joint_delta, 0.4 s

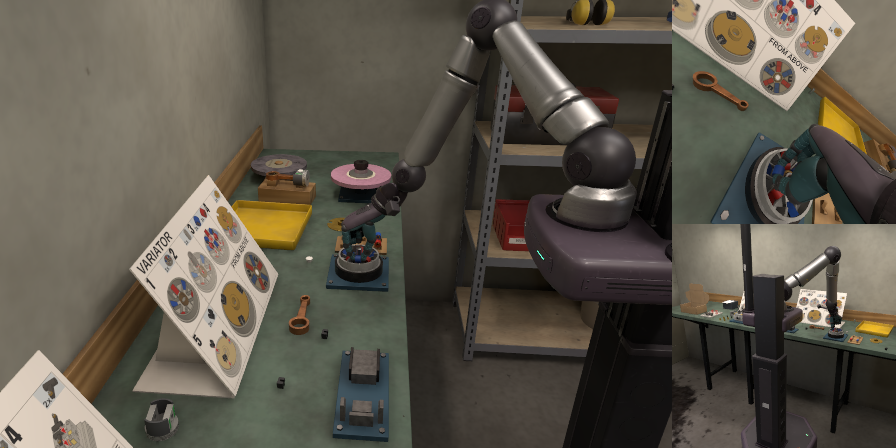R joints 54 55 24 111 -13 -13 -26, 489 -201 69, -1 0 -100, 100 -8 -1, 3, tips 15 33 124, 16 57 126, 6 45 63, -10 43 55, -22 42 51. Torso joints 839. Base. Camera 443 925 709, 8 -89 -44, -100 -9 0

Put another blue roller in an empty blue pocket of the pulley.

R497511496497498492498497t501511497i502488495m500500500r500500500l501499501
